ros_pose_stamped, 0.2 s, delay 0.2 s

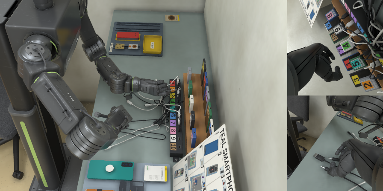R 257 -90 27, -37 4 -93, 9 100 0, 13, tips 14 21 90, 14 58 91, 5 37 62, -8 34 56, -17 33 50. L 484 36 139, 78 60 -14, -62 77 -17, 13, tips 14 -22 90, 14 -57 91, 5 -36 62, -8 -34 56, -18 -33 50. Base. Camera 492 -991 1109, -7 70 -71, 99 11 0
right_pose: {position: {x: 0.2575, y: -0.0897, z: 0.0270}, orientation: {x: -0.044, y: -0.981, z: -0.009, w: 0.191}}
right_gripper: {position: 0.0134}
right_thumb: {thumb_x: 0.0143, thumb_y: 0.0212, thumb_z: 0.0902}
right_index: {index_x: 0.0143, index_y: 0.0578, index_z: 0.0912}
right_middle: {middle_x: 0.0054, middle_y: 0.0366, middle_z: 0.0619}
right_ring: {ring_x: -0.0081, ring_y: 0.0336, ring_z: 0.0556}
right_little: {little_x: -0.0175, little_y: 0.0331, little_z: 0.0498}
left_pose: {position: {x: 0.4843, y: 0.0357, z: 0.1392}, orientation: {x: -0.304, y: 0.693, z: 0.156, w: 0.635}}
left_gripper: {position: 0.0126}
left_thumb: {thumb_x: 0.0142, thumb_y: -0.0216, thumb_z: 0.0902}
left_index: {index_x: 0.0143, index_y: -0.0573, index_z: 0.0915}
left_middle: {middle_x: 0.0055, middle_y: -0.0364, middle_z: 0.0625}
left_ring: {ring_x: -0.0085, ring_y: -0.0338, ring_z: 0.0556}
left_little: {little_x: -0.0180, little_y: -0.0332, little_z: 0.0502}
base: {forward: 0.0000, left: 0.0000, turn_left: 0.000}

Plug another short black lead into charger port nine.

right_pose: {position: {x: 0.2476, y: -0.0898, z: 0.0245}, orientation: {x: -0.049, y: -0.981, z: -0.007, w: 0.187}}
right_gripper: {position: 0.0136}
right_thumb: {thumb_x: 0.0140, thumb_y: 0.0212, thumb_z: 0.0903}
right_index: {index_x: 0.0137, index_y: 0.0585, index_z: 0.0919}
right_middle: {middle_x: 0.0055, middle_y: 0.0366, middle_z: 0.0620}
right_ring: {ring_x: -0.0081, ring_y: 0.0338, ring_z: 0.0548}
right_little: {little_x: -0.0178, little_y: 0.0331, little_z: 0.0493}
left_pose: {position: {x: 0.4845, y: 0.0354, z: 0.1389}, orientation: {x: -0.304, y: 0.693, z: 0.157, w: 0.635}}
left_thumb: {thumb_x: 0.0137, thumb_y: -0.0211, thumb_z: 0.0905}
left_index: {index_x: 0.0145, index_y: -0.0576, index_z: 0.0915}
left_middle: {middle_x: 0.0055, middle_y: -0.0370, middle_z: 0.0624}
left_ring: {ring_x: -0.0085, ring_y: -0.0339, ring_z: 0.0559}
left_little: {little_x: -0.0172, little_y: -0.0333, little_z: 0.0502}
base: {forward: -0.0001, left: -0.0002, turn_left: 0.000}
